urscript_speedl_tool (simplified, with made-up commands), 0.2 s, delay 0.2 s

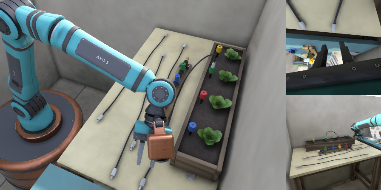R 11 665 327, -21 76 -62, 98 18 -11, 32. Camera 762, 0 74 68, 100 0 0

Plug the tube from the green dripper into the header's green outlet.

speedl(in_tool([0.021, 0.005, 0.053, 0.05, 0.02, 0.30]), a=5)
rq_move(181)
